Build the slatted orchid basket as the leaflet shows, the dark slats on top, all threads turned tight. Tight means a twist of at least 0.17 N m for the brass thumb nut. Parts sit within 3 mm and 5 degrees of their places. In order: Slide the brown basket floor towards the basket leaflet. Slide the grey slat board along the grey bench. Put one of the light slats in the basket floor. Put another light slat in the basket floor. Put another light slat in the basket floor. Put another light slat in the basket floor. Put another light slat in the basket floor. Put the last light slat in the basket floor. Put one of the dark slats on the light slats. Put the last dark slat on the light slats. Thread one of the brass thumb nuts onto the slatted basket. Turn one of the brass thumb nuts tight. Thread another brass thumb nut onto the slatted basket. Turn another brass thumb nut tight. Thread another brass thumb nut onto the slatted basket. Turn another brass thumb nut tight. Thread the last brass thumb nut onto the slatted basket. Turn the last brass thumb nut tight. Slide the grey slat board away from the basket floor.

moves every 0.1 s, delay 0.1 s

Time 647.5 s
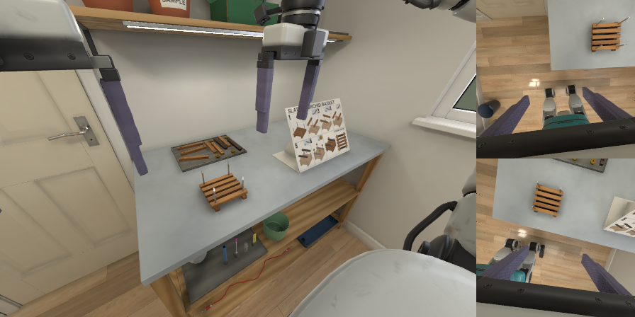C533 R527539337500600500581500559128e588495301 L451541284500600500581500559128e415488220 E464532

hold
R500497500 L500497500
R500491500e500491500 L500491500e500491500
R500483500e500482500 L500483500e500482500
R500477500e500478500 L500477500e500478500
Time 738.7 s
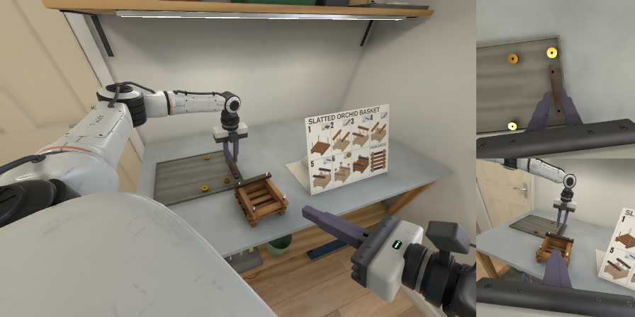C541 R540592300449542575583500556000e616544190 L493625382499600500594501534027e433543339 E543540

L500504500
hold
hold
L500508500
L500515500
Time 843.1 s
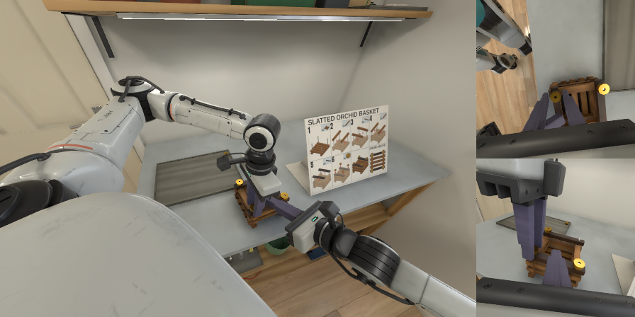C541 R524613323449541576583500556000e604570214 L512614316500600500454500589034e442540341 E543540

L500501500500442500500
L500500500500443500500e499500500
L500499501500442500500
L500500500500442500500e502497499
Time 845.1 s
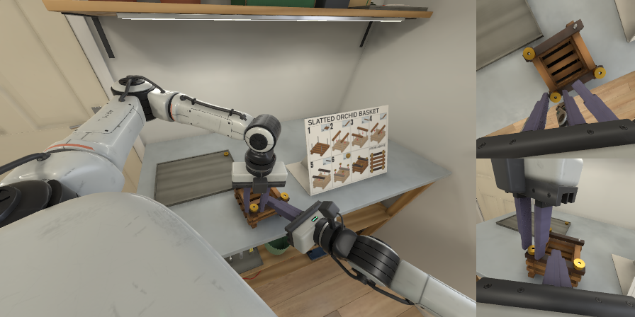C541 R524613323449541576583500556000e604570214 L512614316500600500599500512034e442539341 E543540

L501500500500467500500
L500500501500488500500
L500500501
L500500501500504500500
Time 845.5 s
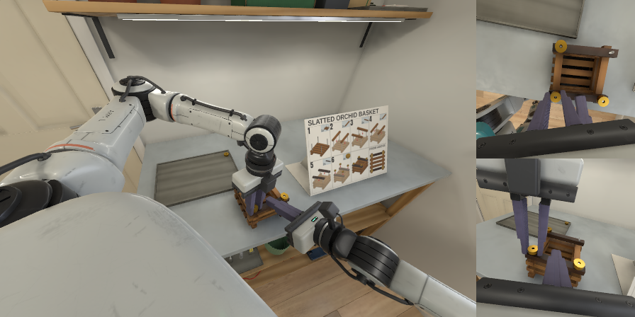C541 R524613323449541576583500556000e604570214 L512615316499600500580501560024e442540341 E543540

L500500501500525500500
L500500501500546500500e499497500
L500500501500556500500
L500500501500558500500
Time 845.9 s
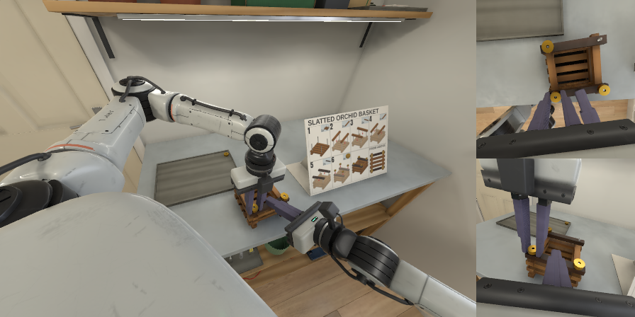C541 R524613323449541576583500556000e604570214 L512615316500600500596500528024e442539341 E543540

L500500501499558500500
L500500501499558500500e499499500
L500500501500558500500
L500500501500558499500
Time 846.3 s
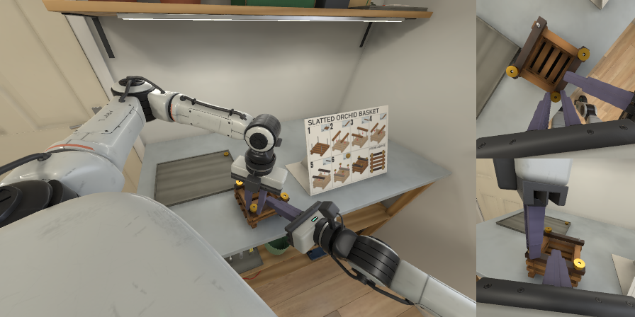C541 R524613323449541576583500556000e604570214 L512615316499600499583500445024e442539341 E543540

L500500501500558499500e501499499
L500500501500558500500
L500501501500558500500
L500501501500558500500
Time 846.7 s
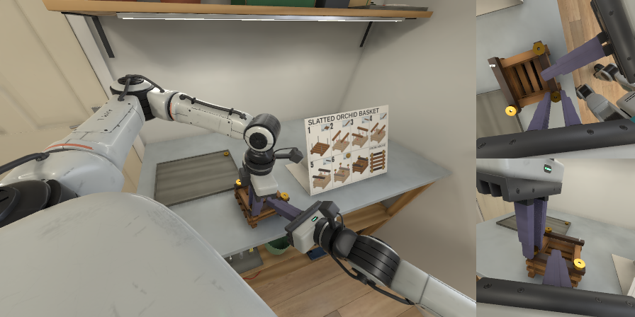C541 R524613323449541576583500556000e604570214 L512614316500600500511500401024e442539341 E543540

L500501501500558500500e501498500
L500501500500558500500
L500501500500558500500
L500501500499558500500
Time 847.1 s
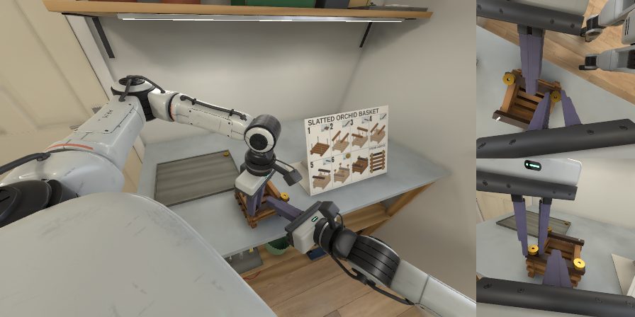C541 R524613323449541576583500556000e604570214 L512615316499600500431500428024e442539341 E543540

L500501500499558500500e499499500
L500501500499558500500
L500501500500558500500
L500501500500558500500
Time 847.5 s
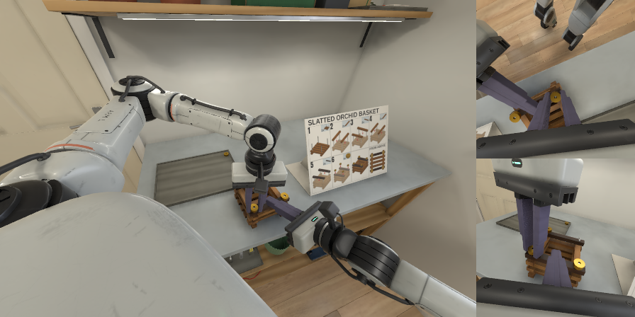C541 R524613323449541576583500556000e604570214 L512615316499600500400499506024e442540341 E543540

L500501500499558500500e499497500
L500501500499558500500
L500501500500558500500
L500501500500554500500
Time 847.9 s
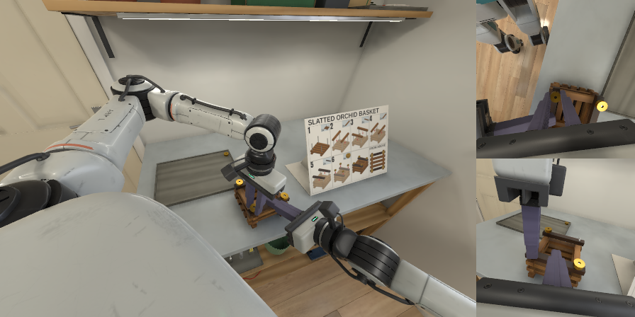C541 R524613323449541576583500556000e604570214 L512614316499600500441500581024e442539341 E543540

L500501500500533500500
L500501501499512500500
hold
hold
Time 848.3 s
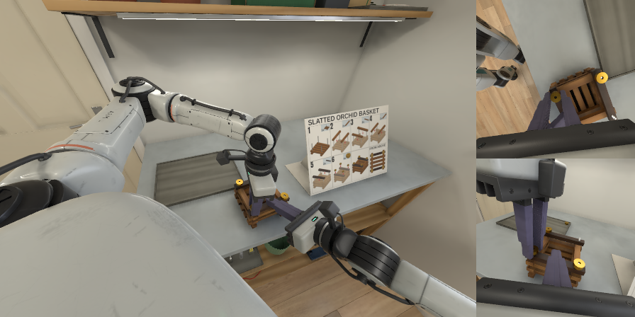C541 R524613323449541576583500556000e604570214 L512614316500600500489500599024e442540341 E543540

L500501500500500500510
hold
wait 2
L500500501
hold
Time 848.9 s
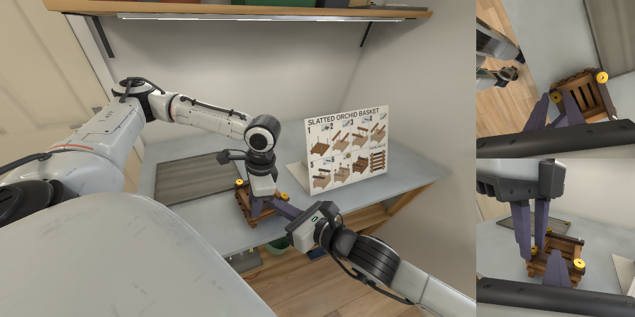C541 R524613323449541576583500556000e604570214 L512615316500600500489500599034e442540341 E543540

L500500501500495500500
L500500500500475500500e500498500
L500500500500454500500
L501500500501445500500
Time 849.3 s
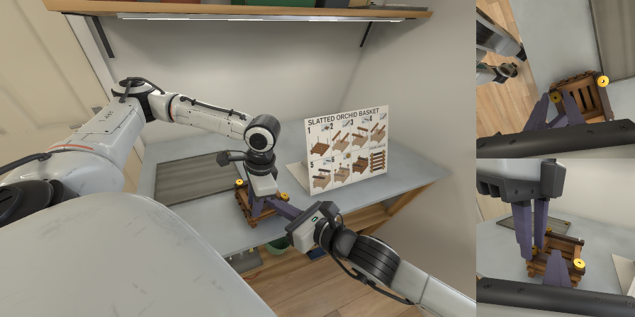C541 R524613323449541576583500556000e604570214 L512615316500600500473500596034e442540341 E543540

L500501500500443500500e502498499
L500500500500442500500
L500499501500442500500
L500500501500442500500
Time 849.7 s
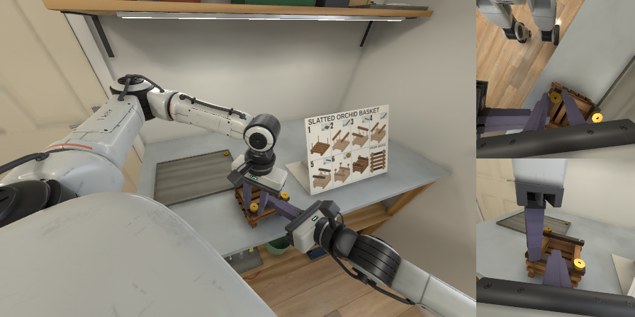C541 R524612323449541576583500556000e604570214 L512614316500600500410500543034e442539341 E543540

L500501500500442501500e500498501
L500500500500442501500
L501500500501442500500
L500501500501442500500
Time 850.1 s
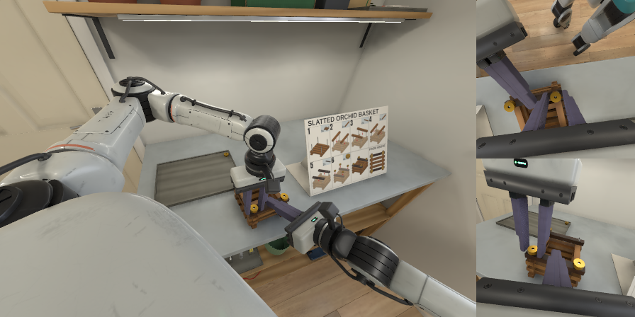C541 R524614323449541576583500556000e604571214 L512615316500600500409499459034e442540341 E543540

L500500500500442500500e499499500
L500500501500442500500
L500500501500442500500
L500500500500442500500e500499500
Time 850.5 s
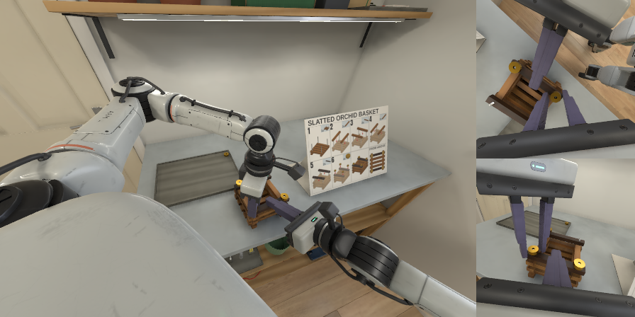C541 R524613323449541576583500556000e604570214 L512615316500600500473500404034e442540341 E543540

L500500500500442500500
L500500500500443500500e500498500
L500500500500443500500
L500500500500442500500
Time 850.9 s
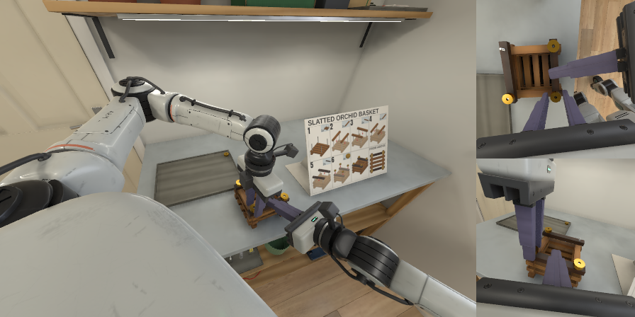C541 R524613323449541576583500556000e604570214 L512615316500600500556500417034e442540341 E543540

L501500500500442500500e501497500
L500500501500442500500
L500500501500442500500
L500501500500442500500
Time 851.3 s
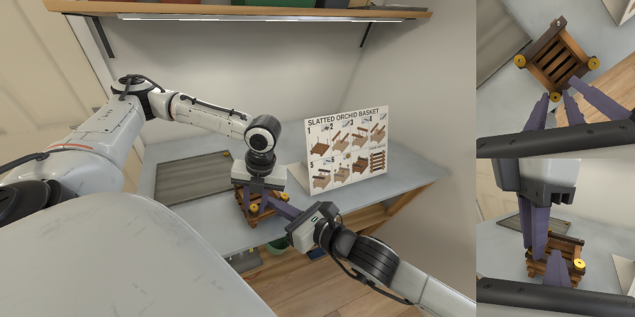C541 R524613323449541576583500556000e604570214 L512614316500600500600500490034e442539341 E543540

L500500500500446500466e499498500
L501500500500466500500
hold
hold
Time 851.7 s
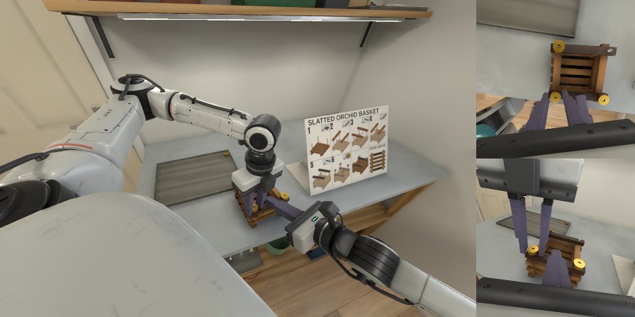C541 R524613323449541576583500556000e604570214 L512614316499600500581501559024e442539341 E543540

L500501501500504500500
L500501501500524500500
L500501501500545500500
L500501501499554500500
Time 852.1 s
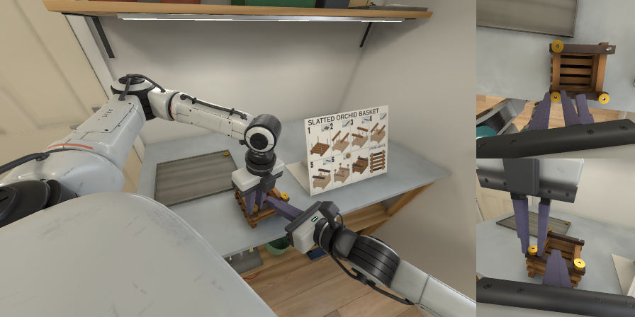C541 R524613323449541576583500556000e604570214 L512614316499600500588501547024e442539341 E543540

L500501501499555500500e499499500
L500501501500556500500
L500501501500556500500
L500501501500556500500
